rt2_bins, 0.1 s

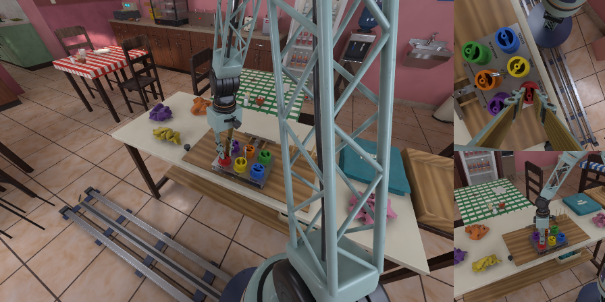R 600 -32 117, 0 0 -100, -18 98 0, 26. Base. Head -22 44. Camera 56 179 700, 66 -27 -70, -38 -93 0

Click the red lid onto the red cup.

0 128 127 133 128 128 128 218 128 128 128 128 128
